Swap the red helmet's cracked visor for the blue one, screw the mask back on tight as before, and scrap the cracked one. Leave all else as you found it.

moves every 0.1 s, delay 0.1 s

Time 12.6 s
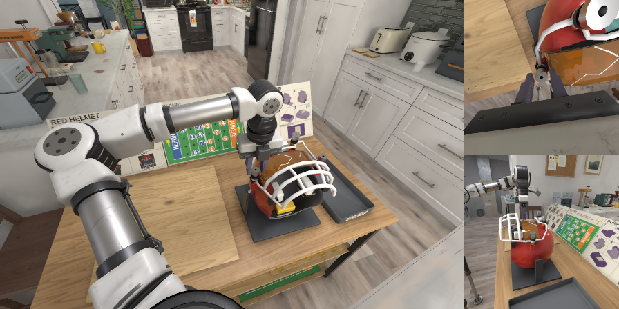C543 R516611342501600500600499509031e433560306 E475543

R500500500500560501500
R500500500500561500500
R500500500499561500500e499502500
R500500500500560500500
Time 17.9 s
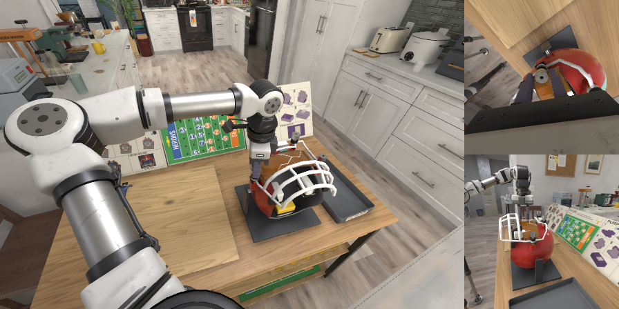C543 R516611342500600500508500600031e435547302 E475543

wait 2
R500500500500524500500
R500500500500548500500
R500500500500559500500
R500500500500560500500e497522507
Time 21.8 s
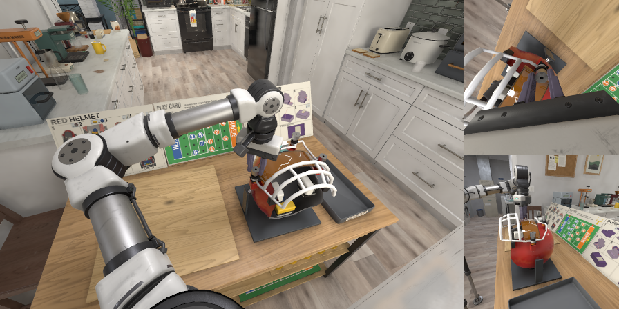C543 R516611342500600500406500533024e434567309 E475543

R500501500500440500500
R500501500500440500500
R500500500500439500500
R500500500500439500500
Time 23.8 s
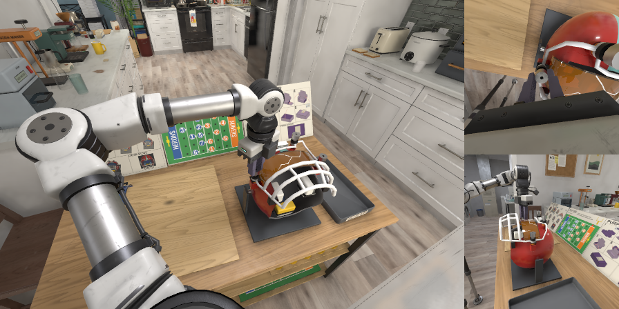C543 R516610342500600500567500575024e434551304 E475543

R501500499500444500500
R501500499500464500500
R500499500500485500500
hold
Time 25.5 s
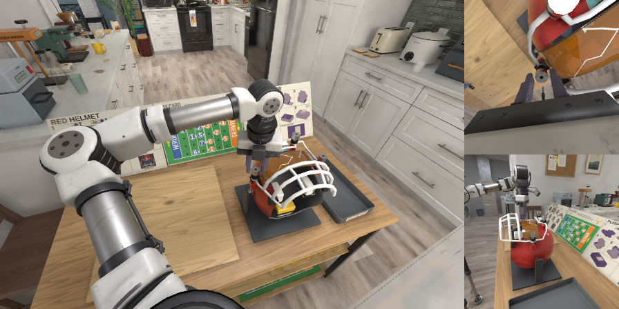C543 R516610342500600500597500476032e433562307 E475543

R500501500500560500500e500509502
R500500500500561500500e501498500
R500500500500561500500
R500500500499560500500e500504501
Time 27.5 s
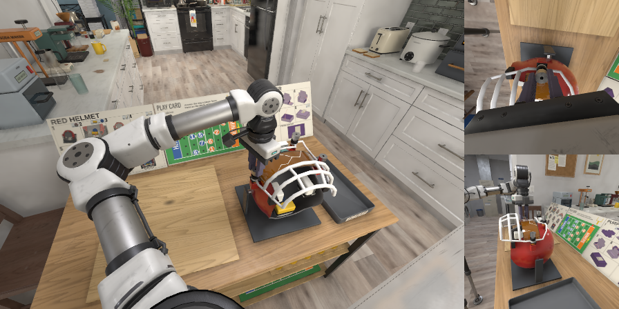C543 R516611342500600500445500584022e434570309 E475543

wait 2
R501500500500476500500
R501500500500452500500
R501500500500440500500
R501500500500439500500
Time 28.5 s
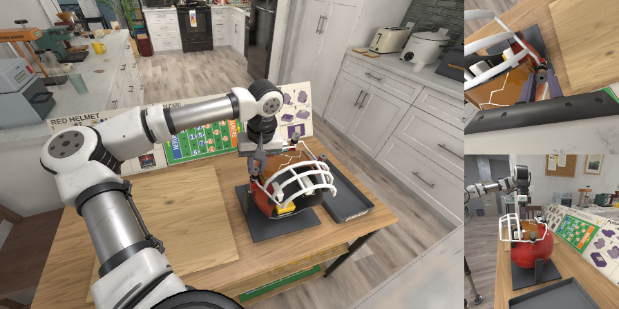C543 R516611342500600500402500480022e433560307 E475543

R500499501500439500500
R500499500500439500500
R500499500501440500500e501492497
R500499500500440500500e500498499
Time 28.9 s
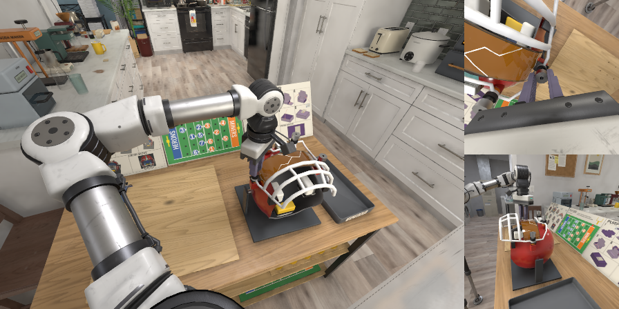C543 R516611342500600500452500412022e434552304 E475543

R500499500500440500500e501495499
R500499500501440500500e500499500
R499499500500439500500
R499499500500439500500e499502500
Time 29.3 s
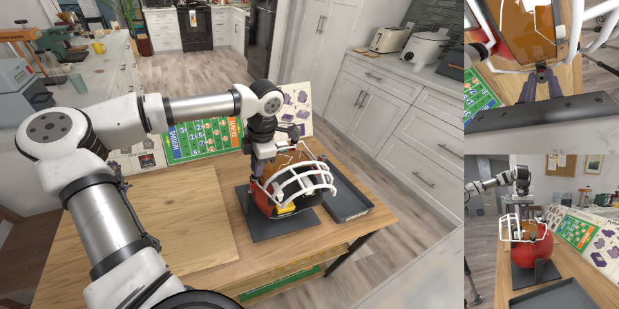C543 R516611342500600500535500406022e434551304 E475543

R500499499500440500500e500500500
R500499499500440500500e499503501
R500499499500440500500e500500500
R500499499500440500500e500499499
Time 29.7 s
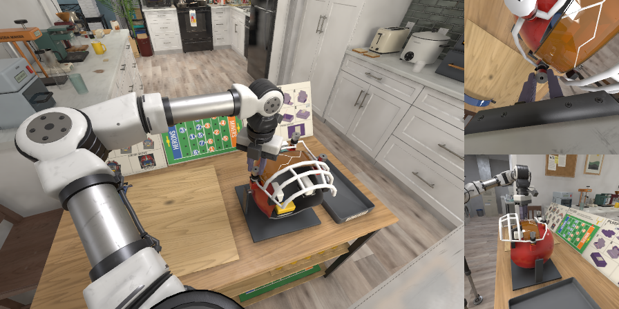C543 R516611342500600500594500466022e434551304 E475543

R500499499500439500500e499502500
R500499499500439500500
R500499499500440500500e500502501
R501499499500440500510e500500500
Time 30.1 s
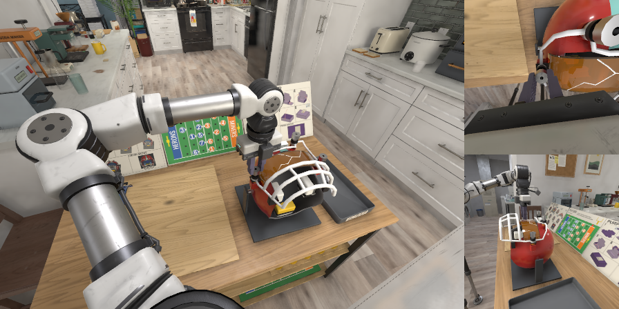C543 R516610342500600500581500559022e434551303 E475543

R501499499500440500509
R501499499501444500500
R501499500500464500500
R501499500500485500500
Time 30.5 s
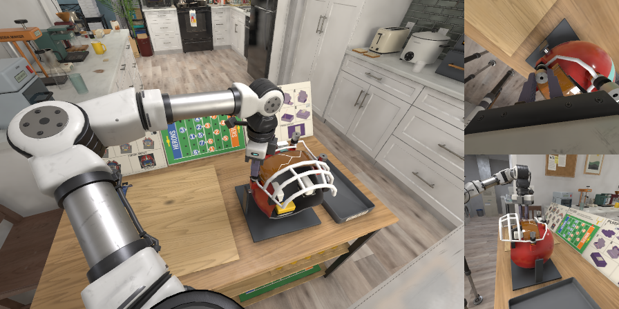C543 R516610342500600500521500598022e435547302 E475543

hold
hold
hold
hold
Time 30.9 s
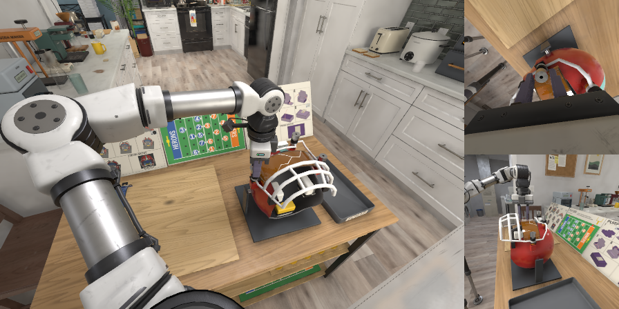C543 R516610342500600500508500600031e436545302 E475543

R500500500500524500500e496513504
R500501499500548500500
R500501500500560500500
R500501500500560500500
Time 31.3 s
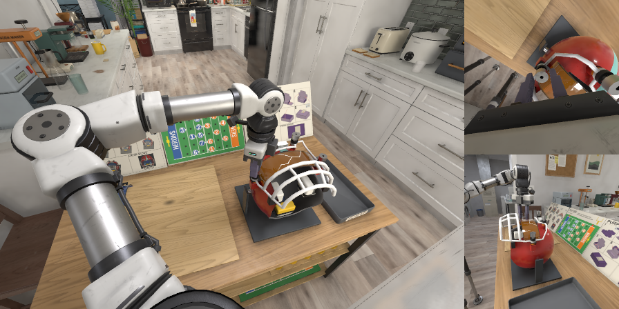C543 R516610341500600500558500582031e434551304 E475543

R500500500500560500500
R500500500500561500500e498520506
R500500500500561500500
R500500500500560501500
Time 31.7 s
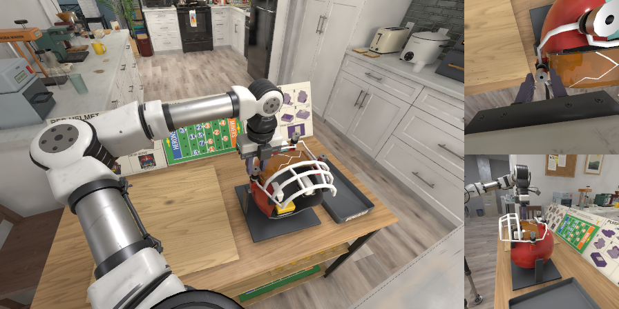C543 R516610342501600500598499519031e433557306 E475543

R500500500500560501500
R500500500500560500500e501517505
R500501500500560500500
R500500500500560500500e500501500
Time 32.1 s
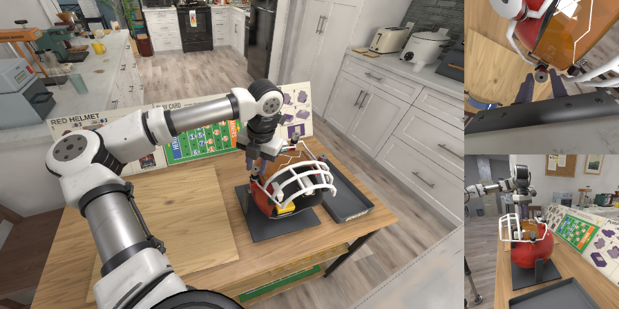C543 R516610342500600500579500438031e433564308 E475543

R500500500500561500500
R500500500500561500500
R500500500500560500500e500496499
R500500500500560501500
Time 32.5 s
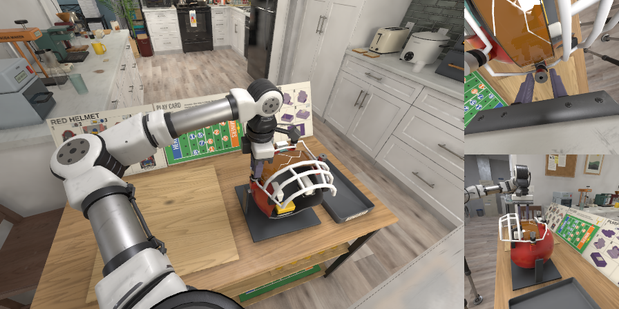C543 R516610342501600500503500400031e433567308 E475543

R500500499500560501500
R501500499499561500500e500499500
R500500501500560500500e501494499
R499500501500560500500
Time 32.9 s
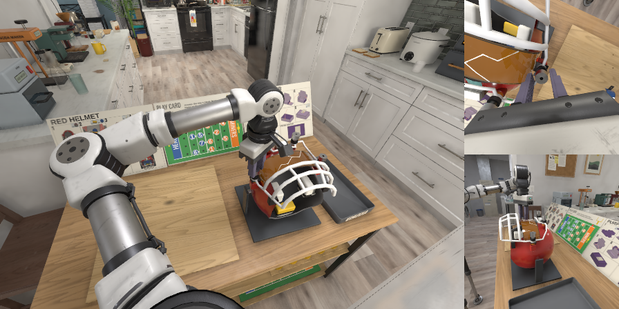C543 R516610341500600500426500433031e434566308 E475543

R500500500500560500500e500500500
R500500500500560500500e500496499
R500500500500560501500
R500500499500561501469
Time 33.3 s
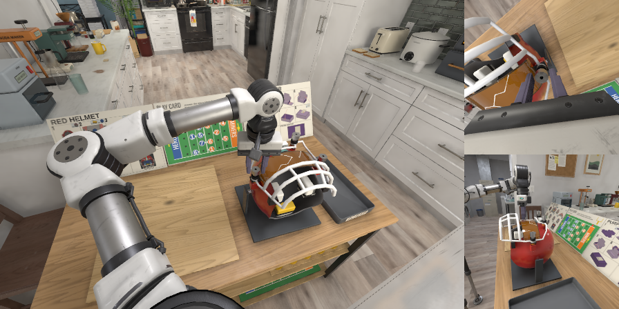C543 R516610342500600500401500512031e433565308 E475543

R500500500500561500500
R499500500500556500500
R500500500500536500500
hold
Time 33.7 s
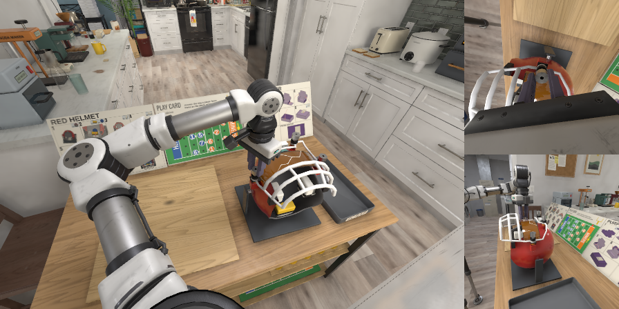C543 R516610342500600500440500580023e434570309 E475543

R501500500500503500500
hold
hold
hold
R501500500500475500500
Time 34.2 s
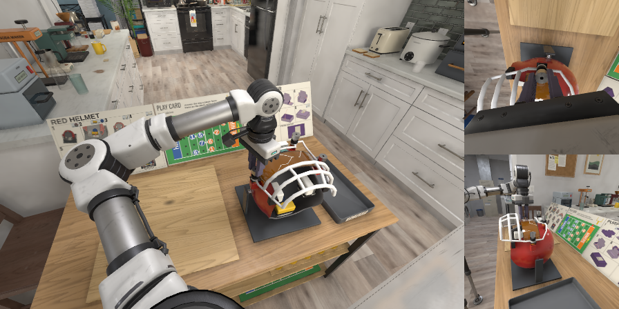C543 R516610342500600500445500584022e434571309 E475543

R501500500500451500500e500476495
R501500500500440500500e498466491
R501500500500439500500
R500500501500439500500
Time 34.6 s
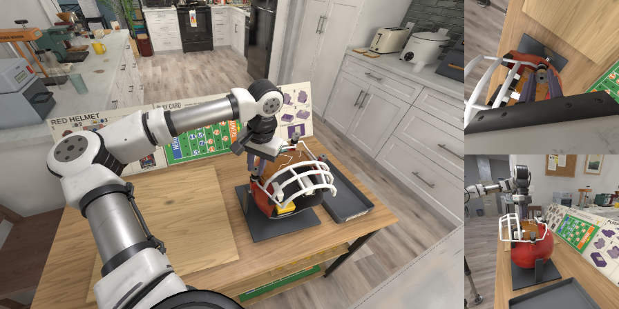C543 R516610342500600500410500544022e433563307 E475543

R500500501500440500500e500488496
R500500501500440500500
R500500501501439500500
R500500501501439500500
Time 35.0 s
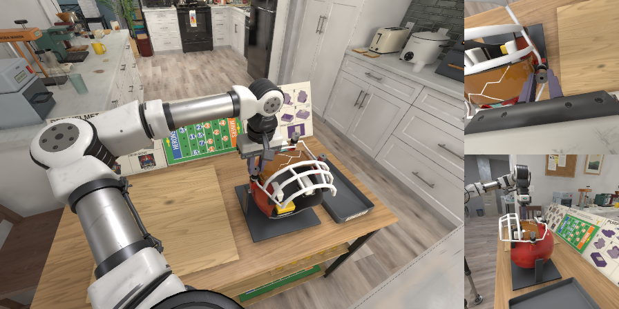C543 R516610342500600500408500460022e434556306 E475543

R500500501500440500500
R499500500500440500500e500491496
R499500500501440500500e498505501
R499499500501439500500e498504501
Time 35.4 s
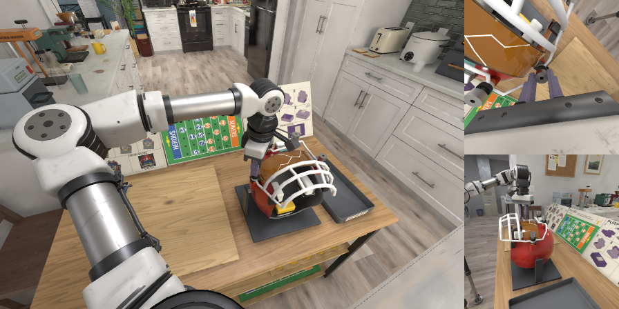C543 R516610342500600500471500404022e435550303 E475543

R499499500501439500500e499502500
R499499500501440500500e499500499
R499499499501440500500e499498498
R499499499501440500500e500500500
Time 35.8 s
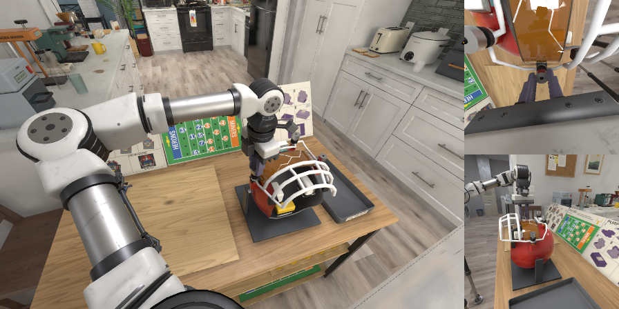C543 R516610342500600500563500422022e434551304 E475543

R499499499500440500500
R499499499500440500500e500502501
R500499499500439500500e500500500
R500499499500439500500e499504501
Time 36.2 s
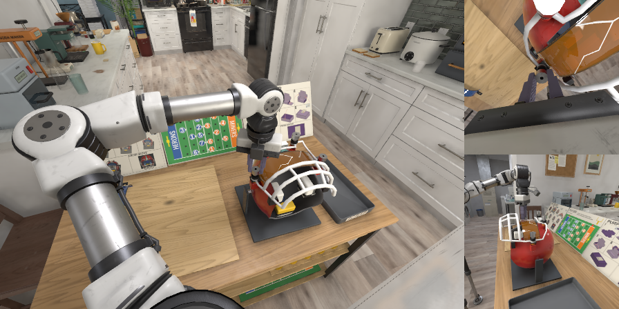C543 R516610342500600500599500487022e434551304 E475543

R500499499500440500500e501499500
R500499499500440500500e499504501
R500498499500440500500e499501500
R501498499500440500500
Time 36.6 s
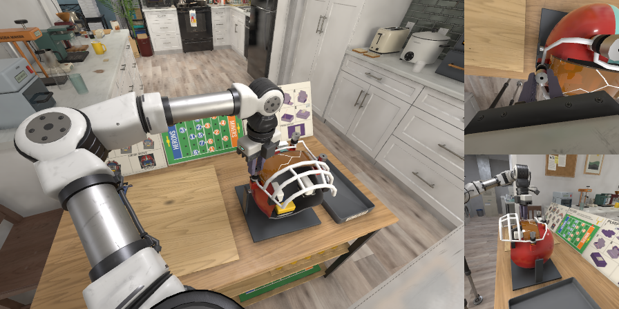C543 R516610342500600500574500567022e434551304 E475543

R501498499500444500500
R501499500500463499500
hold
R500500500
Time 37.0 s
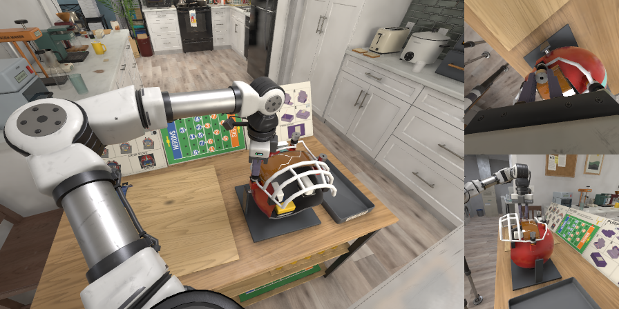C543 R516609342500600500510500600022e435546302 E475543

hold
R501498500500500500500
R501490500e501499500
R499481499500502500500e497506501
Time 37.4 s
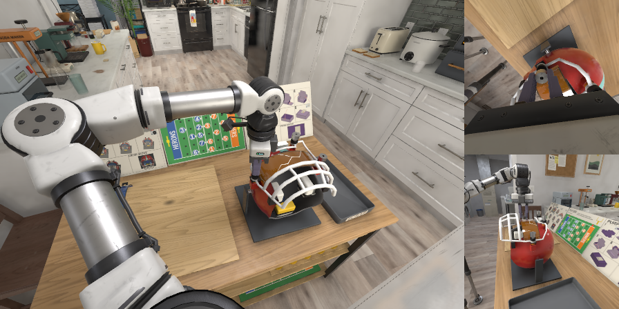C543 R516609342500600500508500600022e435546302 E475543

R485478493500514500500e485516495
R470482486500528500500e474519484
R456492480499542500500e465516470
R449502476499550501500
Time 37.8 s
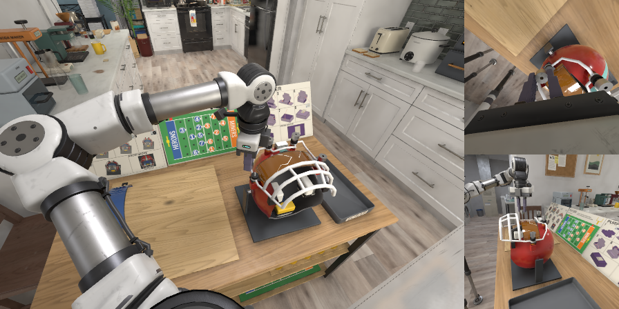C543 R508601338501600501534499594022e429551299 E475543

R450515474500553501500
R454526474500554501500e465534460
R461538474499553501500e470536461
R467545475499550501500e475541463
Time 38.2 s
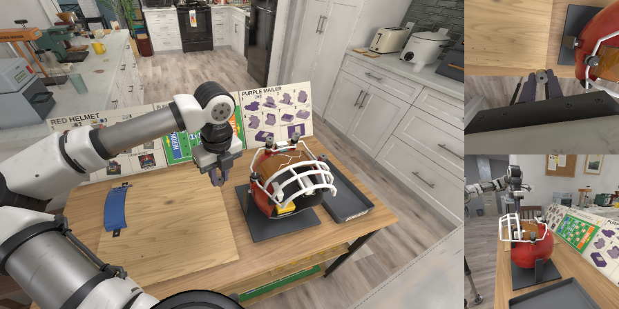C543 R488608327500600501589500545022e414562283 E475543

R472550476499547500500e480545464
R475553477500545500500
R479556479500541500500
R482557482500536501500
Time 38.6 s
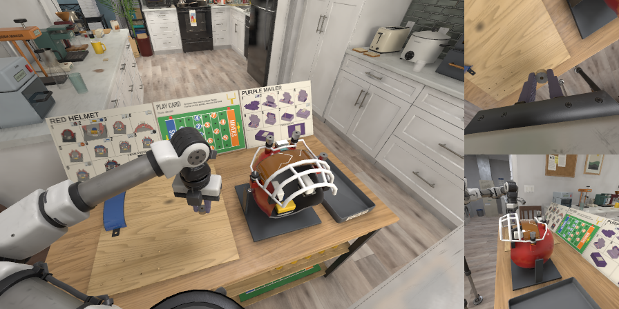C543 R476631317501600500596500473022e404583263 E475543

R487559486500527501500
R491560490500519500500
R495558494500510500500
R497552498e504524493
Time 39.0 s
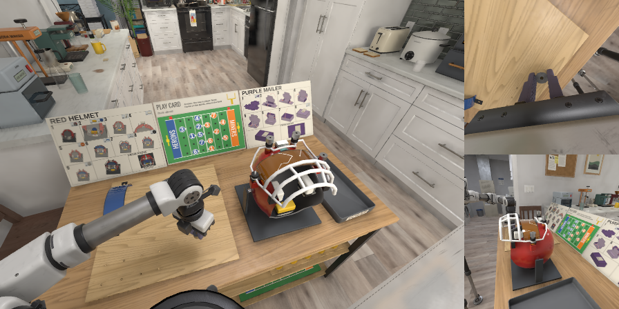C543 R472653312500600500585500447022e402592256 E475543

R499540499e505519497
R500527500500500500500e503513498
R500513500
hold
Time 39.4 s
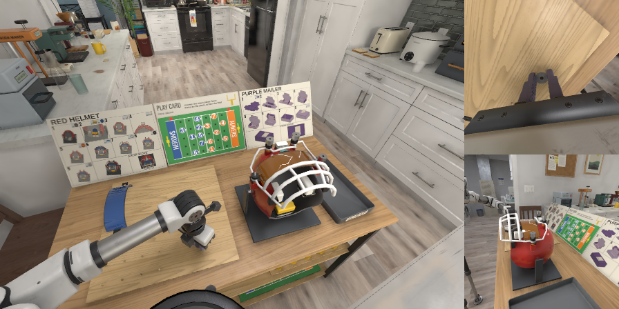C543 R472669312500600500584500446022e404602254 E475543

hold
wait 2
R500500500
R500502500
R500505499
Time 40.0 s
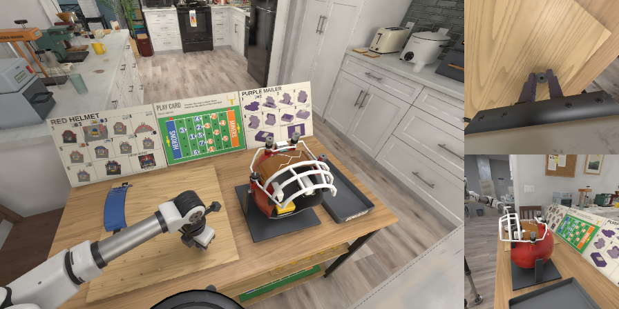C543 R472669312500600500584500446022e404602254 E475543

R500506499
R500506500
R500505500
R500500500
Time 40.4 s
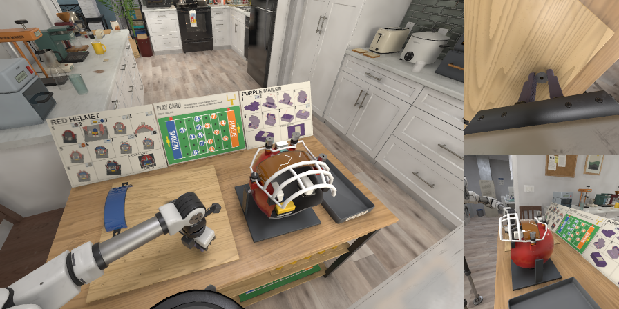C543 R472671312500600500584500446022e404602254 E475543

hold
hold
hold
hold
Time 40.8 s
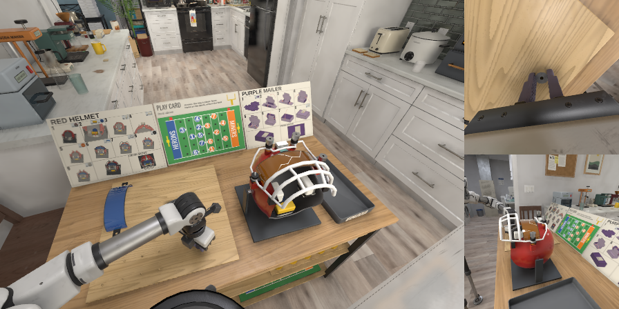C543 R472671312500600500584500446022e404602253 E475543

hold
R500500500500500500514
hold
hold
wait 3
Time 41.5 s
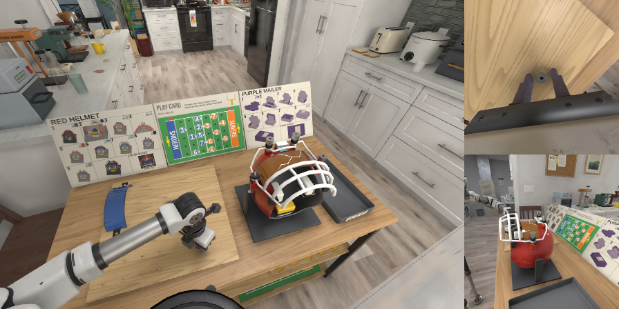C543 R472671312500600500584500446036e404602253 E475543

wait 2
R501489500500504500500
R501476500500509500500
R501459501500516500500
R502448503500522500500e496469507
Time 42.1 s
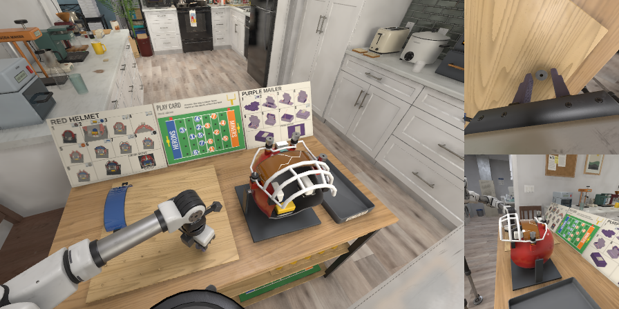C543 R472666312500600500581500441036e403599254 E475543

R506441510500532500500e498466515
R510440516499542500500e501466524
R515443523499550500500e506468535
R518446528499554500500
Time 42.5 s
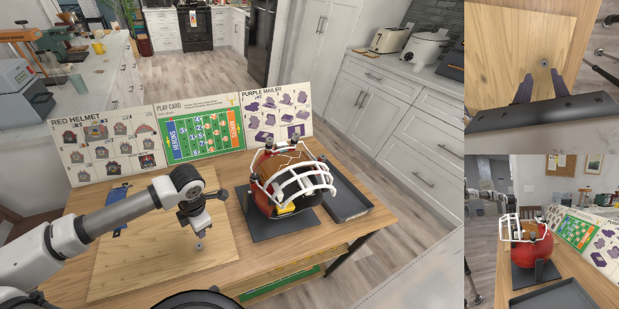C543 R474644315500600500548500412036e403586260 E475543

R520449530500557500500
R520451531500557500500
R521453531499557500500e519471537
R523454532499557500500e522464535
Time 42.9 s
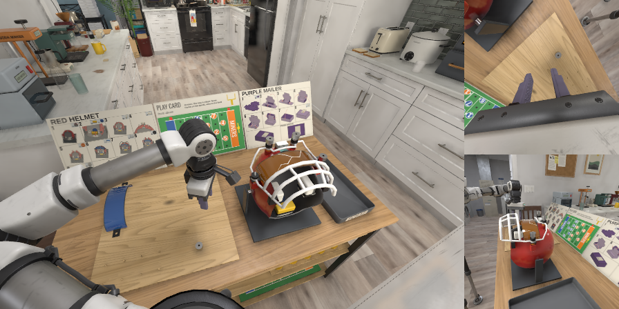C543 R481622327500600501472500404036e408574276 E475543

R527456533500557500500e526462534
R533459534500556499500e531473538
R539465534500555499500e537473539
R545471534500552500500e542478541
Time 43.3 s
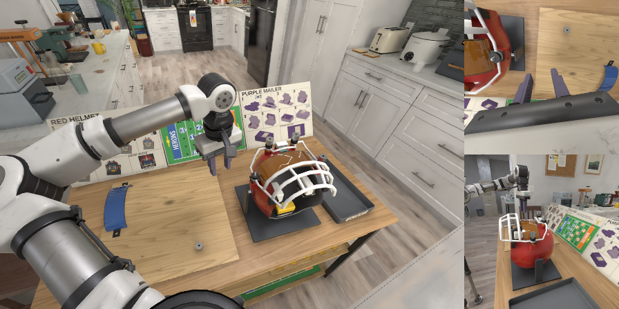C543 R492604341500600500411500455036e419561291 E475543

R551478533501548500500e546488543
R554485532500543500500
R554490531500539500500
R550494528501535500500
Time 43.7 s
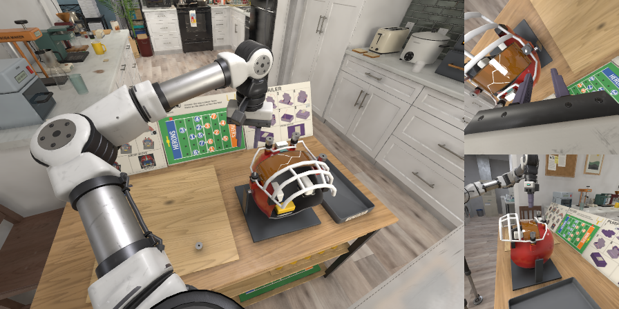C543 R512594354500600500403500523036e438555308 E475543

R536504519501525500500
R520513511501514500500
R507519505501506500500
R501519502
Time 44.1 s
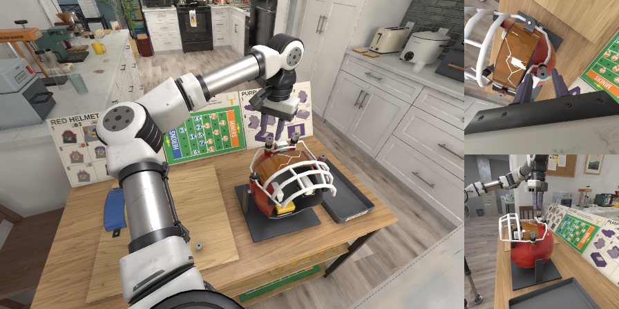C543 R528594363500600500418500557036e453557318 E475543

R500512500
hold
hold
hold
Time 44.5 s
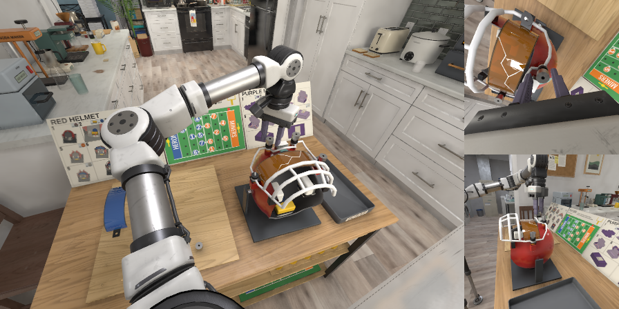C543 R529600363500600500419500558036e452559319 E475543

R499501501500512500497
R498501501499523500464
R498501501499519500500
hold
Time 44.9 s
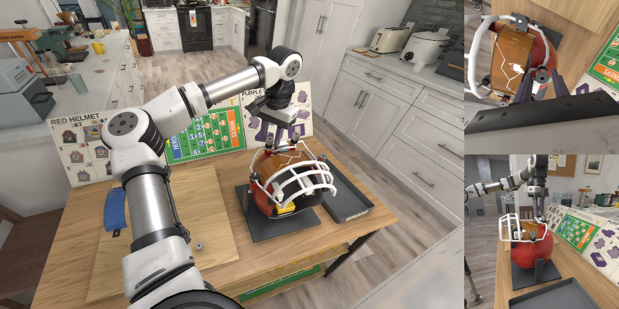C543 R528600363500600500429500570036e452560319 E475543

hold
hold
hold
hold
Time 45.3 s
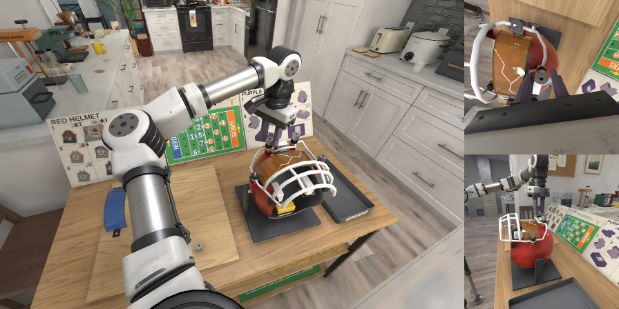C543 R528600363500600500434500575027e452561319 E475543

hold
R500500500501496500500
R500500500501476500500
R500500500500454500500
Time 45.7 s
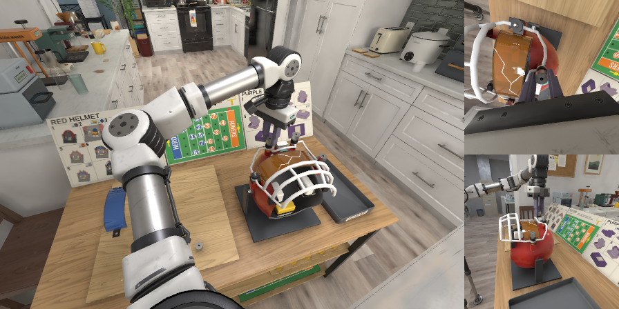C543 R528600363500600500432500574023e452561319 E475543

R500499500500442500500
R500499501500440500500
R500499501500439500500
R500499501500439500500
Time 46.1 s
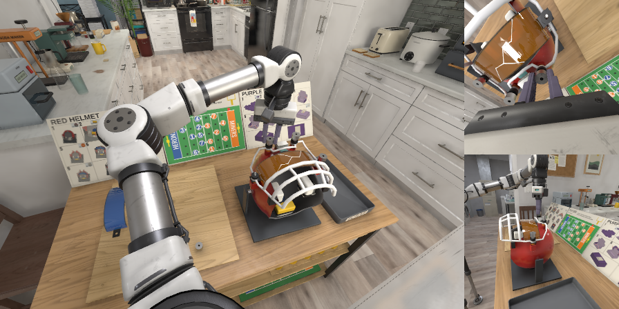C543 R528600363500600500400500509022e452557318 E475543

R500499501500440500500
R500499501501440500500
R500499501501440500500
R500499501500439500500
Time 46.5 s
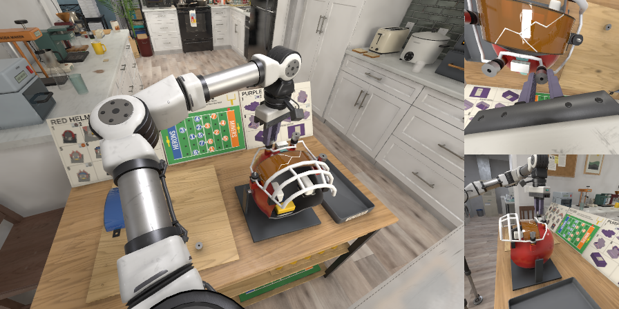C543 R528600363500600500428500430022e452552316 E475543

R500499501500439500500e500496498
R500499501501440500500
R500499500501440500500e499501500
R500499500501439500500e499501500
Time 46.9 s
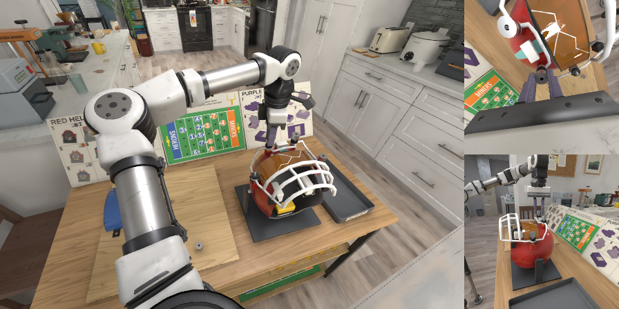C543 R528600363500600500507500400022e453548315 E475543

R500499500500440500500
R500499500500440500500e500500500
R500499500500440500500
R500499500500439500500e500504502
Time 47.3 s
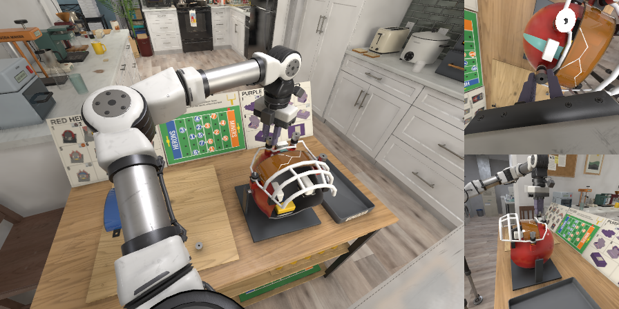C543 R528600363500600500580500440022e452548315 E475543

R500499500500439500500e500502501
R500499500500440500500e501499500
R500499500500440500500e501499500
R500499500500439500500
